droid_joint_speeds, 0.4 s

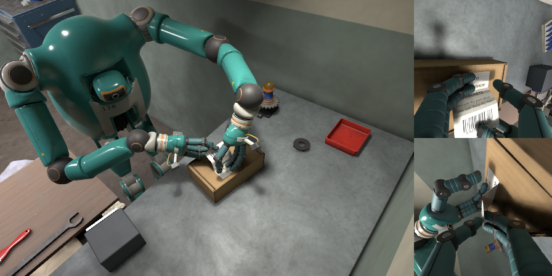R joints 48 18 -38 100 -152 40 26, 553 113 967, 61 74 -27, -36 -5 -93, 0, tips 0 -9 145, 12 7 147, -12 7 146. L joints 84 40 -57 55 -80 78 -62, 620 106 944, 3 -47 -88, -1 -88 47, 31, tips 0 26 146, 12 -21 145, -12 -21 145. Torso joints 474. Base. Camera 1013 -211 1614, -57 38 -72, 64 76 -10

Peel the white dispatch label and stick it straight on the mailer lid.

[0.00, 0.00, 0.00, 0.00, 0.00, 0.00, 0.00, 0.87, 0.000, -0.019, 0.000, 0.000, 0.029, -0.001, 0.000, 0.022, 0.000, 0.00, 0.00, 0.00, 0.00, 0.00, 0.00, 0.00, 0.69, 0.000, 0.000, 0.000, 0.000, -0.008, 0.003, 0.000, -0.008, 0.003, 0.000, 0.000, 0.000, 0.000]
